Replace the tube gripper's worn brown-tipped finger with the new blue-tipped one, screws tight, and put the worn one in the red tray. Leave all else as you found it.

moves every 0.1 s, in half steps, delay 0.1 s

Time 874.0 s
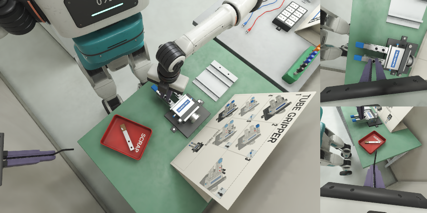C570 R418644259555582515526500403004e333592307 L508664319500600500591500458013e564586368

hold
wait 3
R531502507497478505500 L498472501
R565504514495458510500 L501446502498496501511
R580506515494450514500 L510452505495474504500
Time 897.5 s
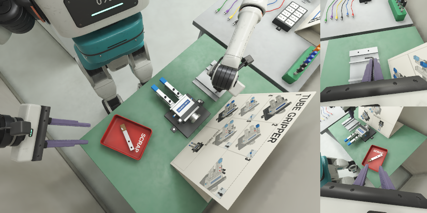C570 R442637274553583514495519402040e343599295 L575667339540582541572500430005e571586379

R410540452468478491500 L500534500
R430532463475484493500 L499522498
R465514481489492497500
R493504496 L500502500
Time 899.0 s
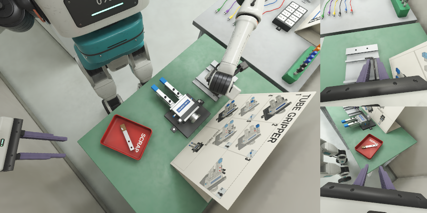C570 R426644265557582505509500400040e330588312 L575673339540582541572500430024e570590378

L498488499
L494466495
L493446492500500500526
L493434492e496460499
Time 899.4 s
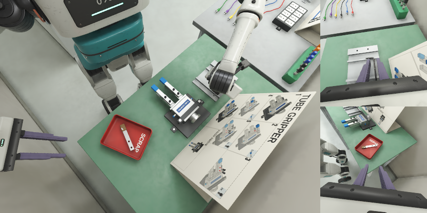C570 R426644265557582505509500400040e330588312 L574668338540582541572500430024e570588378

L493426492e491444497
L494418494e484428496
L493412496e482424501
L494410495e477426501
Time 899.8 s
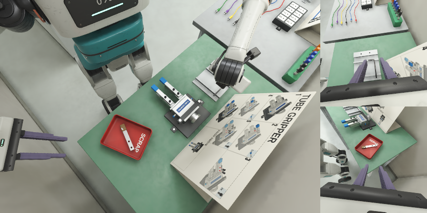C570 R426644265557582505509500400040e330588312 L573651337540582541572500430050e568576378

L496432495e482448503
L497468497
L500494500
hold
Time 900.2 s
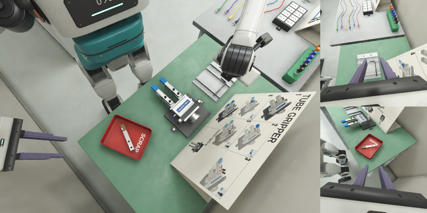C570 R426644265557582505509500400040e330588312 L572639336540582541572500430050e565565379

hold
hold
hold
hold
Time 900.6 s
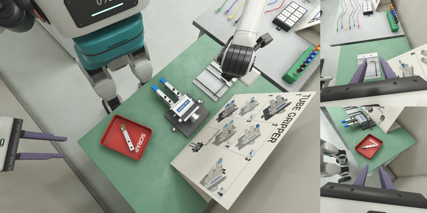C570 R426644265557582505509500400040e330588312 L572639336540582541572500430050e565565378

hold
hold
hold
hold
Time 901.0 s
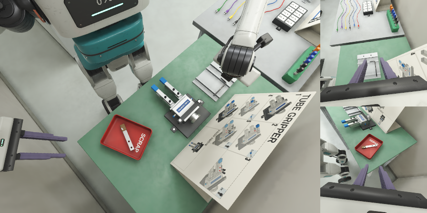C570 R426644265557582505509500400040e330588312 L572639336540582541572500430050e565565378

done
